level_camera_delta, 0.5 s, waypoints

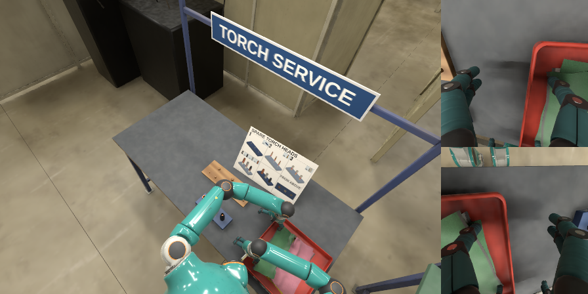R 124 1278 269, -15 98 15, -69 -21 69, 115, tips 0 -66 146, 12 65 147, -12 66 147. L 266 1281 429, -15 98 13, 69 20 -70, 115, tips 0 66 145, 12 -66 147, -12 -65 147. Base. Camera 2166, 0 82 58, 100 0 0

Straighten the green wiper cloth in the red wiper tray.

R500503499500500500501t500499500 L506499503500500500499t500500500m500500500
